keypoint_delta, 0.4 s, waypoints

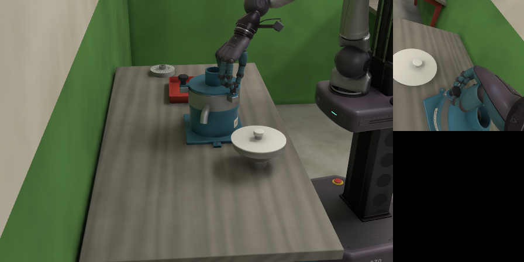R 107 583 1379, 0 100 1, -69 1 -72, 23, tips 16 28 124, 24 66 125, 6 65 125, -10 41 57, -22 41 51. Base. Camera 784, 0 48 88, 100 0 0

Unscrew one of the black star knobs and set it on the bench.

R500500500467501496533500502t501517495i499490497m500490496r500502499l500501500 B500500500
